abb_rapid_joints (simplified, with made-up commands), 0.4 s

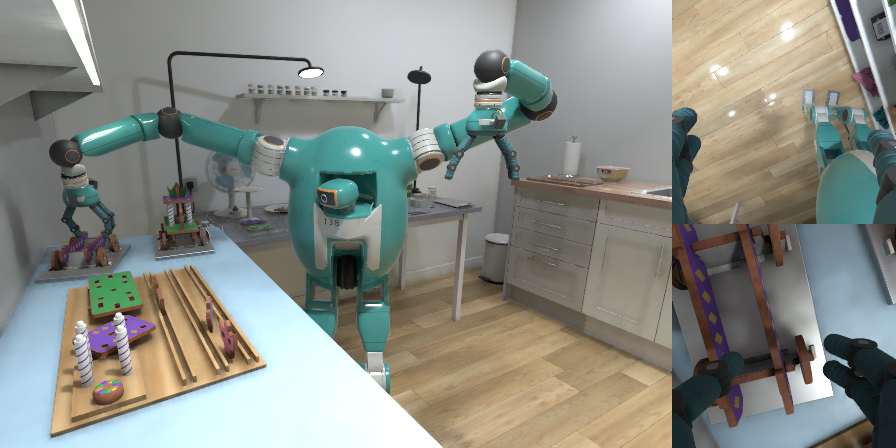R joints 83 119 -103 73 109 -85 -129, 179 -732 111, -25 -1 -97, -12 99 2, 62, tips 0 -40 146, 12 38 147, -12 39 147. L joints 139 99 -99 121 -57 100 -41, 316 314 299, 0 0 -100, 0 -100 0, 126, tips 0 75 145, 12 -74 147, -12 -74 147. Torso joints 476. Base. Camera 1250 3 414, -97 -3 -25, -3 100 0
T_ROB_R: MoveAbsJ [83.4,118.6,-102.8,73.5,108.8,-84.5,-129.3], v10, fine, tool0;
T_ROB_R: g_MoveTo 61.8;
T_ROB_R: Set_thumb [0.0,-40.4,146.1];
T_ROB_R: Set_index [11.5,38.5,147.2];
T_ROB_R: Set_middle [-11.5,38.6,147.3];
T_ROB_L: MoveAbsJ [138.6,99.0,-98.8,120.9,-56.9,99.8,-40.7], v10, fine, tool0;
T_ROB_L: g_MoveTo 126.1;
T_ROB_L: Set_thumb [0.0,75.1,145.4];
T_ROB_L: Set_index [11.5,-74.0,146.6];
T_ROB_L: Set_middle [-11.5,-74.0,146.6];
Set_torso [476.2];
Set_base [0.0,0.0,0.0];

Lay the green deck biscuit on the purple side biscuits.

T_ROB_R: MoveAbsJ [83.3,115.9,-100.8,71.5,113.0,-87.4,-111.0], v100, fine, tool0;
T_ROB_R: g_MoveTo 109.1;
T_ROB_R: Set_thumb [0.0,-63.4,145.1];
T_ROB_R: Set_index [11.5,63.1,146.3];
T_ROB_R: Set_middle [-11.5,62.7,146.3];
